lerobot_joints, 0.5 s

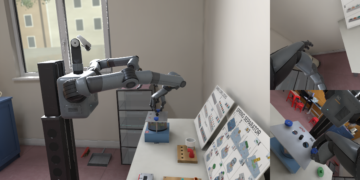R joints 104 12 -118 35 -29 111 25, 529 33 148, -2 -2 -100, -99 -16 2, 18, tips 15 29 123, 25 64 125, 6 63 124, -14 43 56. L joints 121 124 -114 123 -104 68 -132, 461 387 213, 1 0 -100, -91 -40 -1, 96, tips 17 32 109, 31 -126 110, 6 -127 111, -20 -126 107. Torso joints 580. Base. Camera 479 -1294 573, -7 97 -22, 100 6 -5
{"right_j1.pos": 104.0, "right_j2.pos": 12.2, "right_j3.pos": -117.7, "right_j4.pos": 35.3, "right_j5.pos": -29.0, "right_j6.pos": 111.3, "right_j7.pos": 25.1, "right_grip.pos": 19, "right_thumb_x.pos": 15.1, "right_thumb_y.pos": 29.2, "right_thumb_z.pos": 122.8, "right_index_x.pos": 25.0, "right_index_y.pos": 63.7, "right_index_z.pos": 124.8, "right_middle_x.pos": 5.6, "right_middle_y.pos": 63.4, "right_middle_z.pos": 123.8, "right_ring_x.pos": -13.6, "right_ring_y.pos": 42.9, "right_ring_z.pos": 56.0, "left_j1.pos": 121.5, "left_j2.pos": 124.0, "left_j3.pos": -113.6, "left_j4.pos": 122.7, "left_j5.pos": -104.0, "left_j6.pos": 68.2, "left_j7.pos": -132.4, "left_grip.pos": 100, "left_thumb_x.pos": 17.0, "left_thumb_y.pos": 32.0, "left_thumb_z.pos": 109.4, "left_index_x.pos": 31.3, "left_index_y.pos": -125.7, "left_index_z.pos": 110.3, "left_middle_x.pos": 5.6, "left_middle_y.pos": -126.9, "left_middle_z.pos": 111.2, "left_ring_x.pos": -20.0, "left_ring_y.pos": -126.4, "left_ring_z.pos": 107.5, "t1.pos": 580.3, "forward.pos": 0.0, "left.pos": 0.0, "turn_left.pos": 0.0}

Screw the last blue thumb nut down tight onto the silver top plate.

{"right_j1.pos": 102.9, "right_j2.pos": 19.3, "right_j3.pos": -114.4, "right_j4.pos": 43.4, "right_j5.pos": -24.5, "right_j6.pos": 102.6, "right_j7.pos": 42.3, "right_grip.pos": 3, "right_thumb_x.pos": 22.4, "right_thumb_y.pos": 61.3, "right_thumb_z.pos": 109.7, "right_index_x.pos": 23.0, "right_index_y.pos": 44.8, "right_index_z.pos": 117.8, "right_middle_x.pos": 5.6, "right_middle_y.pos": 49.2, "right_middle_z.pos": 117.2, "right_ring_x.pos": -13.5, "right_ring_y.pos": 43.0, "right_ring_z.pos": 55.9, "left_j1.pos": 121.5, "left_j2.pos": 124.0, "left_j3.pos": -113.6, "left_j4.pos": 122.8, "left_j5.pos": -104.0, "left_j6.pos": 68.3, "left_j7.pos": -132.3, "left_grip.pos": 100, "left_thumb_x.pos": 17.0, "left_thumb_y.pos": 32.4, "left_thumb_z.pos": 109.7, "left_index_x.pos": 31.0, "left_index_y.pos": -125.4, "left_index_z.pos": 110.3, "left_middle_x.pos": 5.6, "left_middle_y.pos": -126.6, "left_middle_z.pos": 111.5, "left_ring_x.pos": -20.3, "left_ring_y.pos": -126.4, "left_ring_z.pos": 107.4, "t1.pos": 580.3, "forward.pos": 0.0, "left.pos": 0.0, "turn_left.pos": 0.0}
